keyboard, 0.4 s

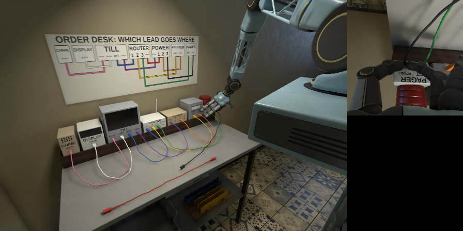R 311 465 1139, -27 88 39, -83 -1 -56, 4, tips 0 -15 158, 30 128 154, 0 12 160, -30 126 155. Base. Camera 1366, -1 40 92, 100 2 0

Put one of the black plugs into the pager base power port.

> d3 s6 x4
